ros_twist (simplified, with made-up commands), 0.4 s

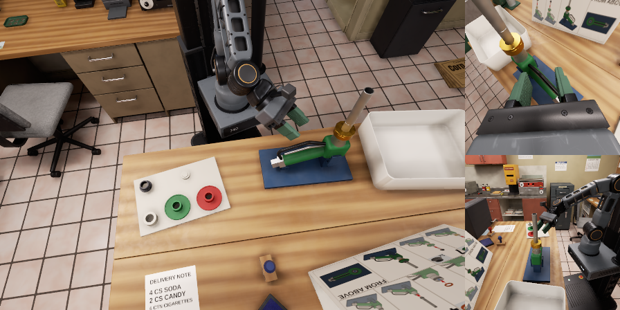R 441 34 204, 73 49 -48, 55 -83 0, 43. Base. Camera 730 -246 741, -46 15 -87, 39 92 -5

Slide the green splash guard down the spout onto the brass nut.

twist: {linear: {x: 0.006, y: -0.233, z: -0.051}, angular: {x: -0.01, y: -0.03, z: -0.01}}
gripper: {position: 0.042}
cmd_vel: {linear: {x: 0.000, y: 0.000}, angular: {z: 0.000}}
